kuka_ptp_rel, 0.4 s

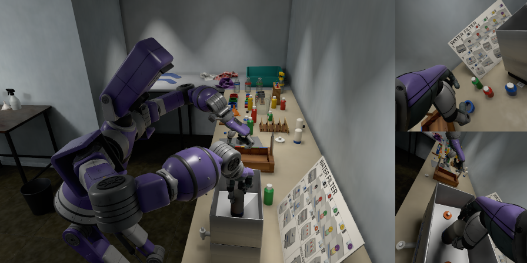R joints 138 55 -107 107 112 -52 -15, 495 -128 251, 0 0 -100, 47 88 0, 45, tips 15 17 125, 24 77 125, 6 77 125, -10 40 66. L joints 119 65 -84 123 68 -73 52, 496 201 234, 0 1 -100, -99 17 0, 23, tips 17 -20 106, 17 -73 108, 6 -44 74, -10 -40 66. Torso joints 435. Base. Camera 507 -847 818, -16 89 -43, 99 16 -4

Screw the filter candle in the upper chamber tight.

R: PTP_REL {A1 -10.59, A2 -11.10, A3 10.85, A4 -22.35, A5 18.54, A6 -27.42, A7 -51.63}
R: GRIP(44.9)
L: PTP_REL {A1 -0.05, A2 0.01, A3 -0.03, A4 0.04, A5 -0.05, A6 0.02, A7 0.04}
L: GRIP(23.6)
